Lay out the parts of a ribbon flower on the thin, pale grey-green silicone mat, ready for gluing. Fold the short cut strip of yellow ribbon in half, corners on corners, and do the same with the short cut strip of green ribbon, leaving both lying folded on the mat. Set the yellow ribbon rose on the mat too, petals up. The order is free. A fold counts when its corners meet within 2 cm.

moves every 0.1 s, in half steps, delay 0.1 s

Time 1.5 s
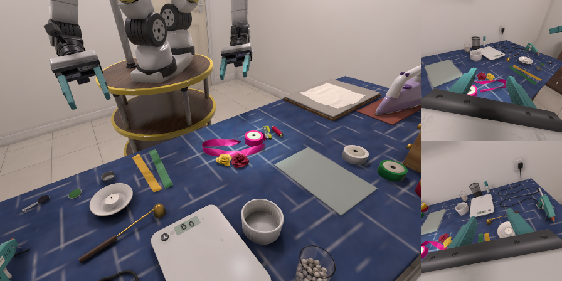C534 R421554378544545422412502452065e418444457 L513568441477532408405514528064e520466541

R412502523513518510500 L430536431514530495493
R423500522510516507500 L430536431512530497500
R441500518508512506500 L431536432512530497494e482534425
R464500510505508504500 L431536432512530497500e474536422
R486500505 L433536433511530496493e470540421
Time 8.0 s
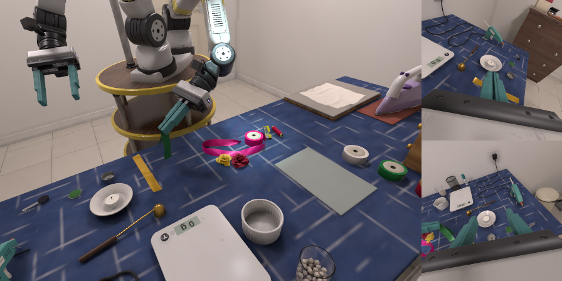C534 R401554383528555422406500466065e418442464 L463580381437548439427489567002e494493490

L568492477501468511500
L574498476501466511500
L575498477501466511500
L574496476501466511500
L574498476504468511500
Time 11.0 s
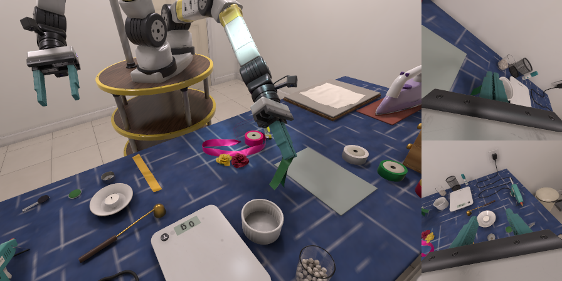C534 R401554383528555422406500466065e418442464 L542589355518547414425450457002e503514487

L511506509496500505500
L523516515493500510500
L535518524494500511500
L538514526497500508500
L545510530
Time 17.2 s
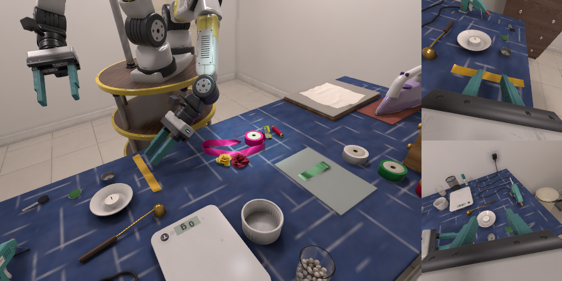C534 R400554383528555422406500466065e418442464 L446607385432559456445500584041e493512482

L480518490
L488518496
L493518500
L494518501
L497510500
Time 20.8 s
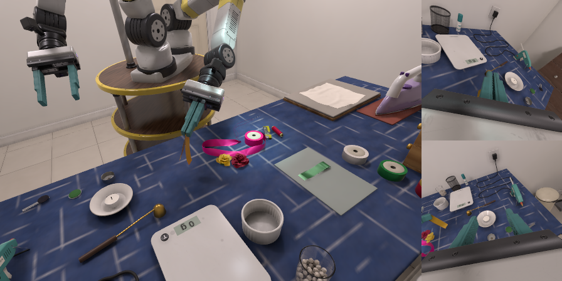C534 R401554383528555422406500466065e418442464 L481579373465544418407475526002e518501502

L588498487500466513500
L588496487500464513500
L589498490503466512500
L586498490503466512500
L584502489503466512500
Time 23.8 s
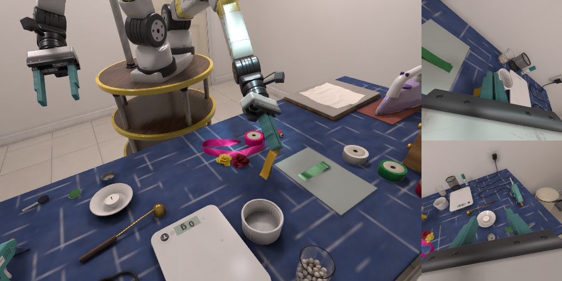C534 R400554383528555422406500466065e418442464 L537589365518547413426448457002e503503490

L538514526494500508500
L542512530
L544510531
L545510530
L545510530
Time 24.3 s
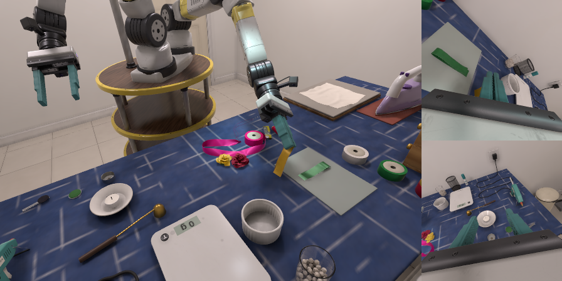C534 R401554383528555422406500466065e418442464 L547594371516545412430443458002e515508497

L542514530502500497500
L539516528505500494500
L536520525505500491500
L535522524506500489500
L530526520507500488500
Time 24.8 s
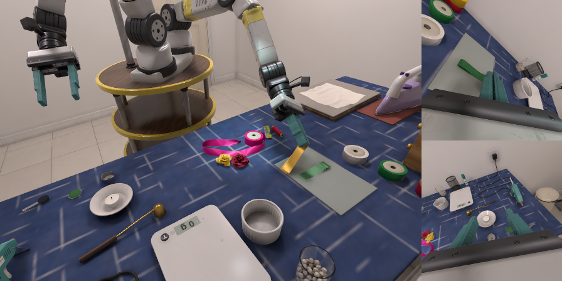C534 R401554383528555422406500466065e418442464 L560599379518546413427447457002e522512502

L527528518508500486500
L519526515509500485500
L516524512508500486500
L508522509507500488500
L507520508507498488524
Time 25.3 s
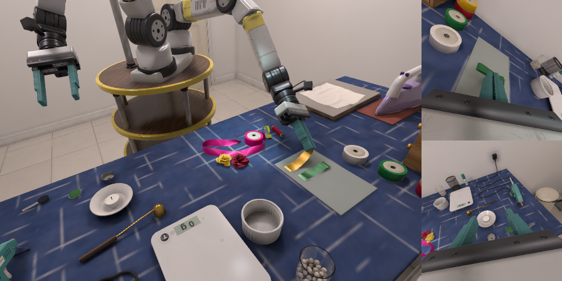C534 R400554383528555422406500466065e418442464 L567607383524550417421460454002e520515499

L502510504
hold
hold
hold
hold
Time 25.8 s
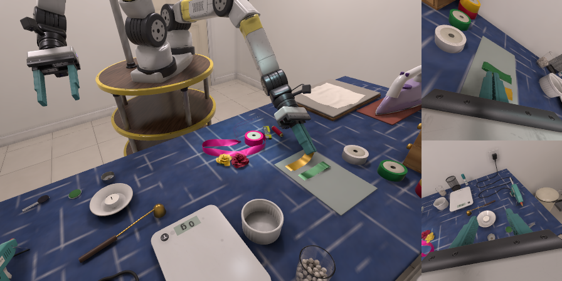C534 R401554383528555422406500466065e418442464 L568610384527551419419466452012e517516496

hold
hold
R518504499500496500500 L498478506
R542508492502490501500 L496458512
R565512484502486501500 L493440522
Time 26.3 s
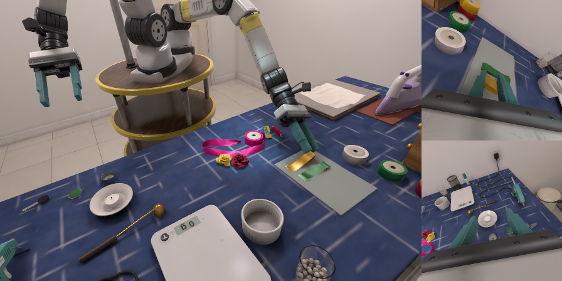C534 R404555382530556423407500464065e418442463 L568607384527551418419466452026e517514497

R583516478502482501500 L493430535501500498508
R595520475502480501500e503506480 L492432557504502495500
R599520475502480501500 L490444578506502492515
R597522481502480501500 L491452591507500490500
R599524485500478500500 L491456594507500490523
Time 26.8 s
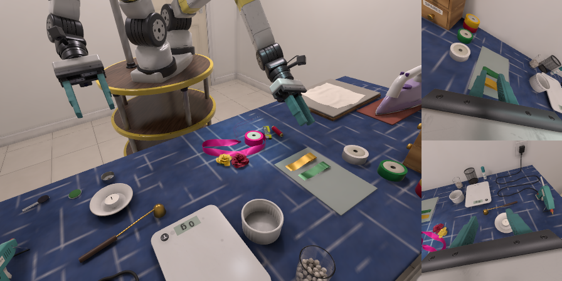C534 R428561376542558430415499448065e420443459 L567590399529552420418471451029e514492503

R600528491500478500500 L491458597507502490500
R600532498502478501500 L491460597509502489507
R598534507502478501500 L490458595509500489500
R595538515502478501500 L488458594507500490507
R593540523502478501500e510526455 L491458597507500490500
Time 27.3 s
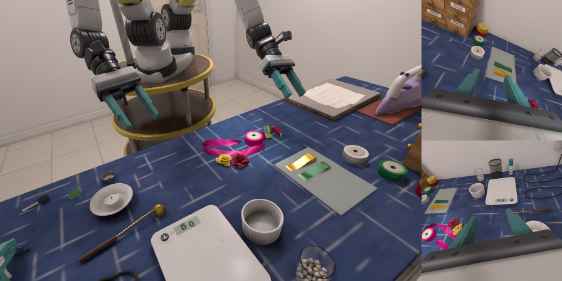C534 R453569374554559440426499433065e423448449 L565580423534554423415482450056e506472513

R594542529502478501500e511528453 L491458597507502490508
R588544533502480501500 L491458594507502490500
R587546534502480501500 L493460595509500492506
R583550536500480500500 L491460591509500492500
R579556538500480500500 L490462585507502490503
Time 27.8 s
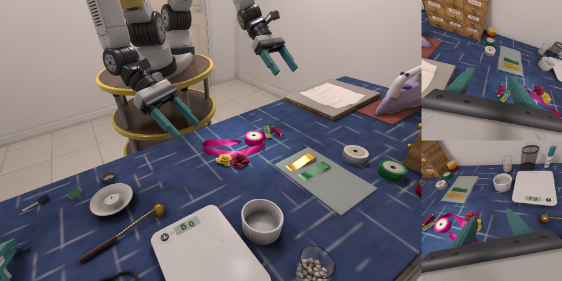C534 R482583382565561455443500418065e427455436 L562568451539557427414494449077e499456528

R569560538502482501500 L493472568505502494500
R559560535502486501500 L496480545504500495500
R542550530500492500500 L499490524
R527534521500494500500e515534471 L498496509
R511514511
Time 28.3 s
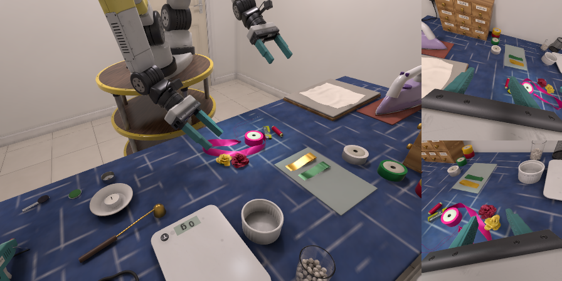C534 R498598391570561464454500411065e436469421 L561562464541557429414500449080e494449538

R501502506
hold
R499498502
R500500500
R511510496
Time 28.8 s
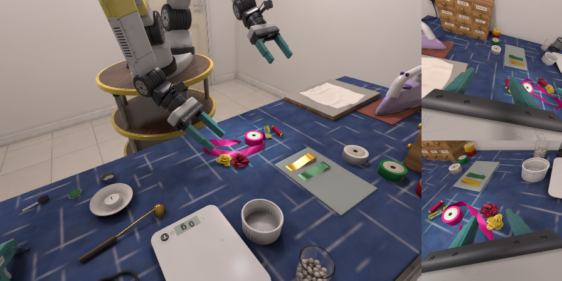C534 R499600391571561465455500411065e436471419 L561562464541557429414500449080e494449539

R521520489
R527530488
R524532488
R515532494
R507530498
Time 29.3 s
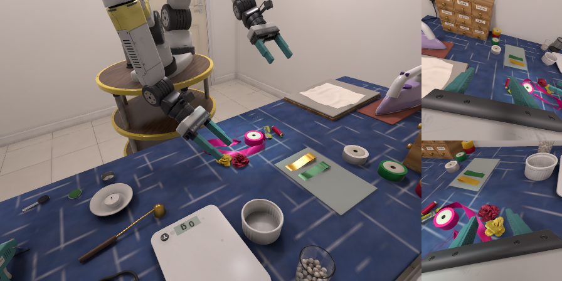C534 R505607388571561465455500411065e441478415 L561562464541557429414500450080e494449538

R503528500
R503522500
R500512503
hold
hold
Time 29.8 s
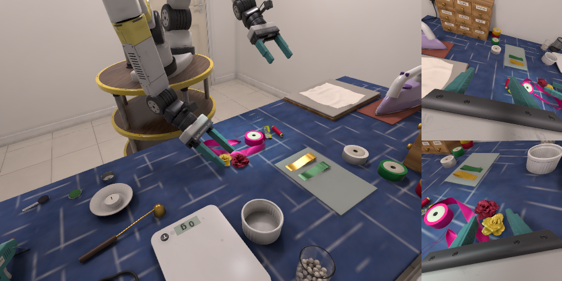C534 R506613388571561465455500411065e443485410 L561562464541557429414500450080e494449539

R499498502500500500473
hold
hold
hold
hold
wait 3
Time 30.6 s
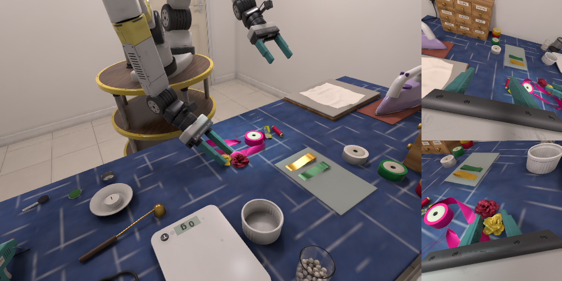C534 R506613388571562465455500411042e443485410 L561562464541557429414500450080e494449539

hold
hold
R499498502500500500497
R499498502500500500496
R499498502500500500508
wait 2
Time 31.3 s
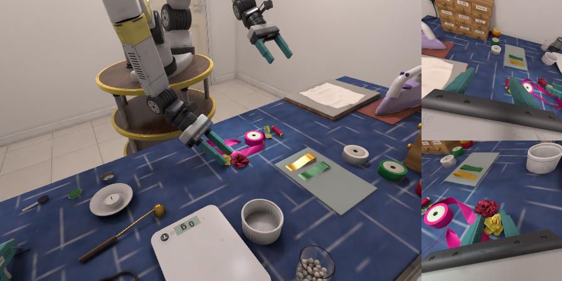C534 R506613388570562465455500411038e443484410 L561562464541557429414500450080e494449539

R499498502498500499508
hold
R499498502500500500500
R499496502
R499478502
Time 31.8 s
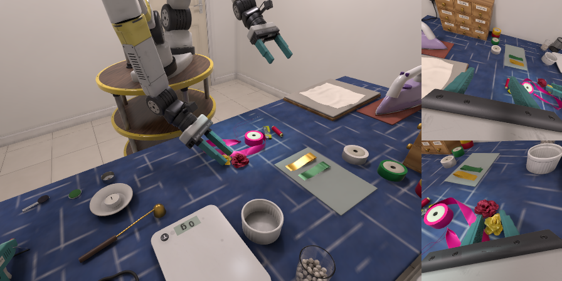C534 R506613388571561465455500411037e443485410 L561562464541557429414500450080e494449539

R499456502e490462523
R503434502e486442537
R512422497500500500508e492434547
R539434485
R568456471
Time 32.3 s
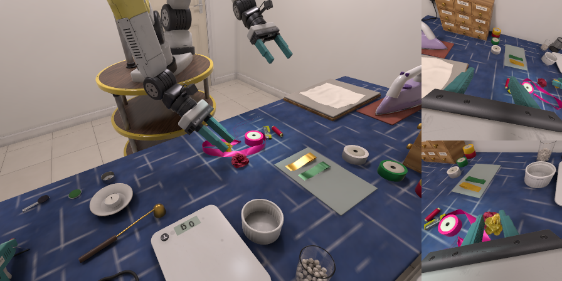C534 R507600387570561464455500411035e441473418 L561562464541557429414500450080e494449539

R586480463
R593492461500500500508
R594498459e547526488
R594500459e547532485
R594498459e550534488
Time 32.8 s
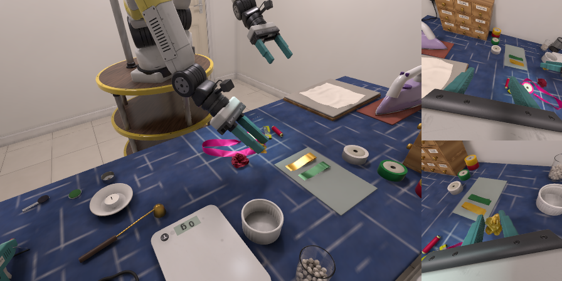C534 R530595377571562465455501411034e451473420 L561562464541557429414500450080e494449538

R594498459497500500508e551536489
R596498460
R596500460
R594500459
R592504459
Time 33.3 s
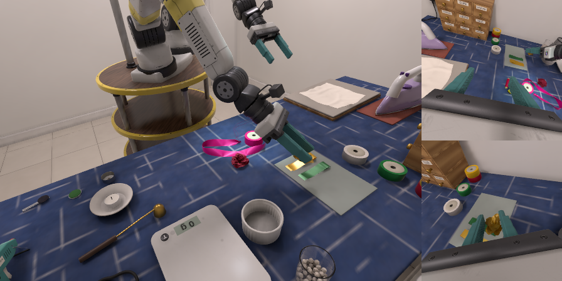C534 R557596365571562465456500410033e465482417 L561562464541557429414500449080e494449539

R580520465498502499508
R565536472
R542540482
R522536491500500500500
R508520496
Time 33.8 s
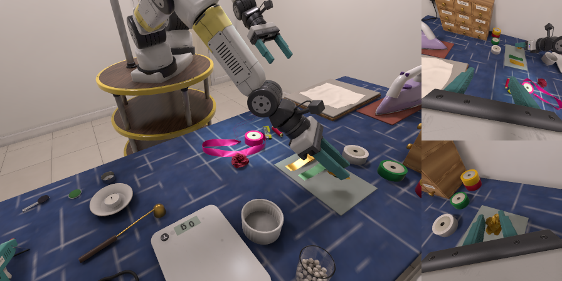C534 R578604355570562465455500411032e476498414 L561562464541557429414500449080e493449539

hold
R498498503498500499508
hold
hold
hold
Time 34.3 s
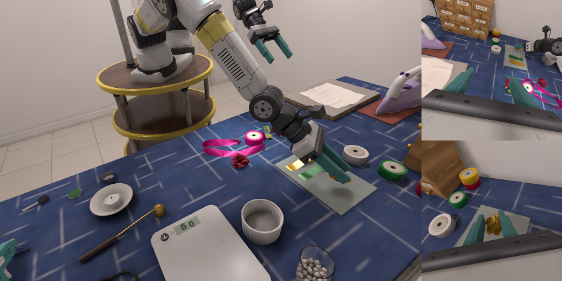C534 R579606355571561464455500411031e478501413 L561562464541557429414500450080e493449539

hold
R499498502
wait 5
R498496503
hold
hold
hold
R499506502
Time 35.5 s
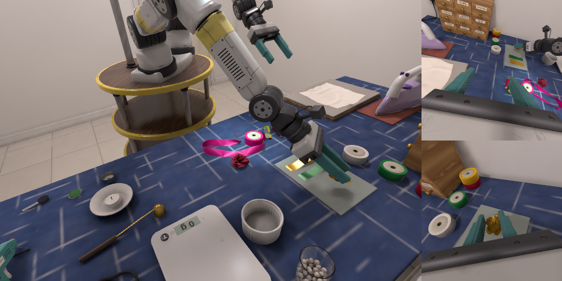C534 R579606355571561464455500411031e478501413 L561562464541557429414500450080e494449539

R499514502
R499518502
R500518503e500524493
R500520503e499524492
R499516502500500500527e504520495
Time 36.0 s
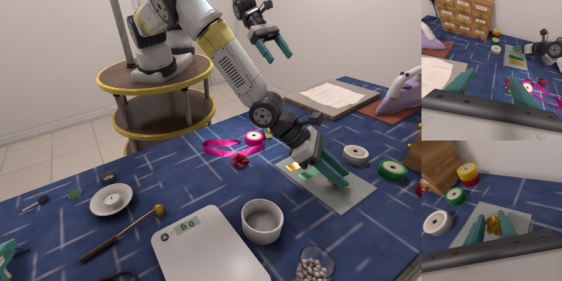C534 R579611355571561464455500411031e478504412 L561562464541557429414500450080e494449539

R499508502
hold
hold
R498496503
hold
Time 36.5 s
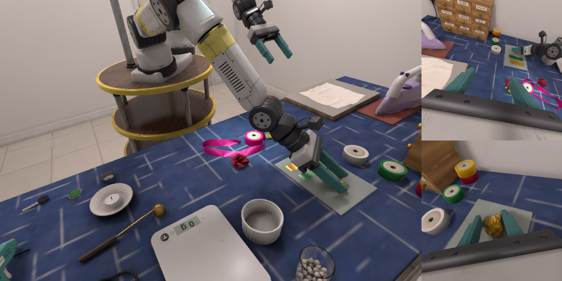C534 R579613355571561465455500411056e478507411 L561562464541557429414500450080e494449539

hold
hold
R496476505
R491454505500500500503
R484432505
R475422503500502500507
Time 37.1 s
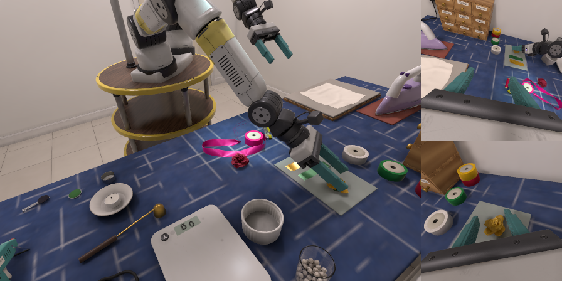C534 R578608355571561464455500411058e477502412 L561562464541557429414500450080e494449539

R454422497498504499500
R433430489500504497512
R418438482500502497500
R410446479500502497504
R409448478500504497500e411468495
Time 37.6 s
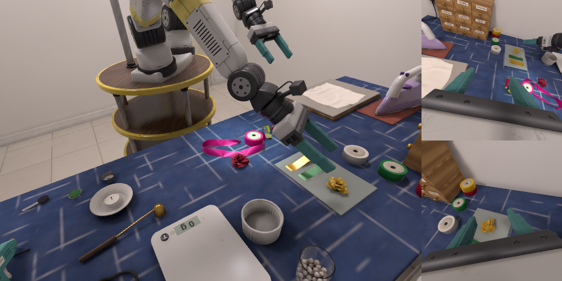C534 R563589353570560462453500412070e464485415 L561562464541557429414500450080e494449539

R409448478497504498504e408472498
R410448479497502498500e409478501
R417452479500502497500e413484501
R437462484e430492502
R456474492498502499500e450498499
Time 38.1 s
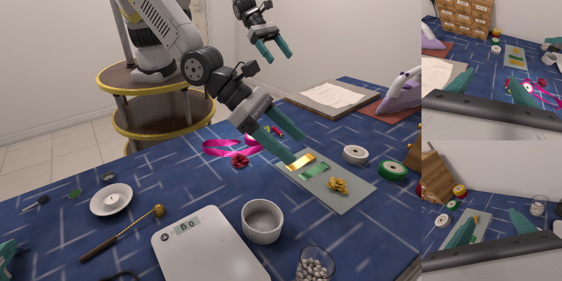C534 R539575347570558459449500414078e439476415 L561562464541557429414500450080e494449539

R477486497e474502498
R493494500501500498503e492504497
R500498503e501506496
R500500503500500500500e502504497
L498498503
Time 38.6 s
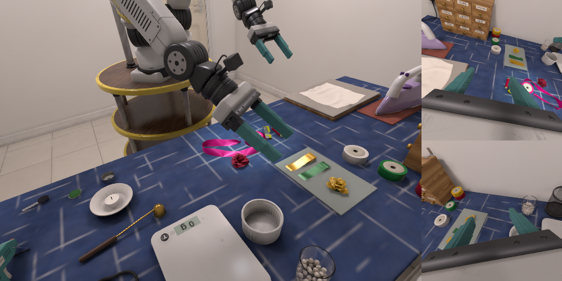C534 R533572345570557458449500414078e432476416 L561562464541557429414500450080e494449539

R499496502500500500503
R498496503500500500503
R498498503500500500503
R499498502500500500503
hold
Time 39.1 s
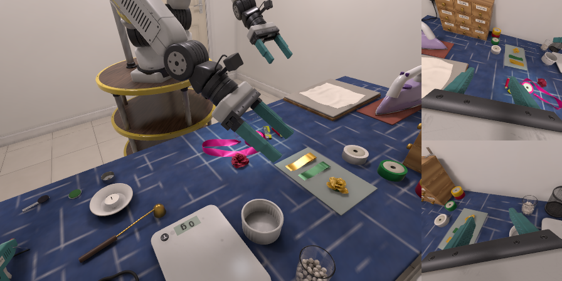C534 R533572345570557458449500414078e432476416 L561562464541557429414500450080e494449539

hold
hold
hold
hold
hold
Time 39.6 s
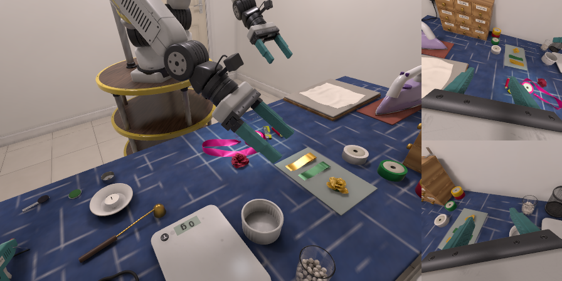C534 R533572345570558458449500414081e432476416 L561562464541557429414500450080e494449539

hold
hold
hold
hold
hold
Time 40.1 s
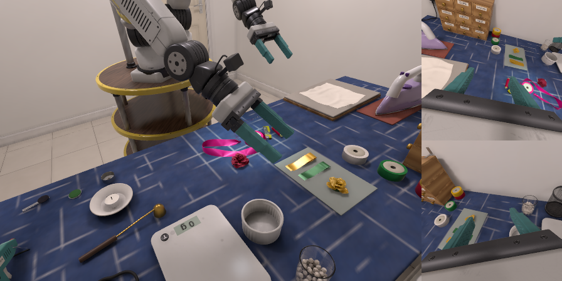C534 R533572345570558458449500414081e432476416 L561562464541557429414500450080e494449539

done
